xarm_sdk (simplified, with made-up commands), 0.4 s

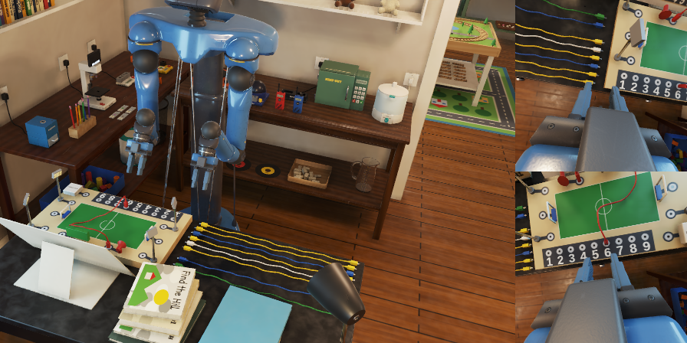R 443 -105 172, 54 1 -84, 0 -100 -1, 35. L 442 175 174, 53 0 -85, 0 -100 0, 35. Base. Camera 1941 747 1306, -82 -19 -55, -27 96 8
right.set_servo_cartesian([442.6, -105.2, 172.0, -179.2, -32.6, -0.4])
right.set_gripper_position(317)
left.set_servo_cartesian([442.5, 175.0, 174.1, -179.7, -32.1, -0.2])
left.set_gripper_position(317)
base.move(0.0, 0.0, 0.0)

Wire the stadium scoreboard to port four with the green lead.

right.set_servo_cartesian([442.7, -101.9, 172.6, -179.5, -32.6, -0.2])
left.set_servo_cartesian([442.5, 178.5, 173.3, -180.0, -32.1, -0.1])
base.move(1.1, 75.6, -0.2)
